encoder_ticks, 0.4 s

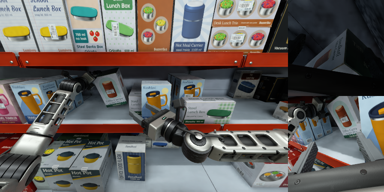R joints 87 44 -97 128 -23 -42 -74, 471 12 1186, 71 69 12, 69 -72 0, 75. L joints 62 24 -17 71 18 -38 -127, 746 315 1259, 100 2 1, 1 -75 66, 110. Torso joints 451. Camera 131 -1 1365, 94 0 -34, 0 -100 0
3038,2547,950,3505,1784,1567,1202,75,2756,2319,1858,2854,2252,1615,607,110,451

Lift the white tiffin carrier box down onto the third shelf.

3039,2531,955,3491,1788,1564,1205,75,2701,2393,1871,2938,2301,1573,599,110,451
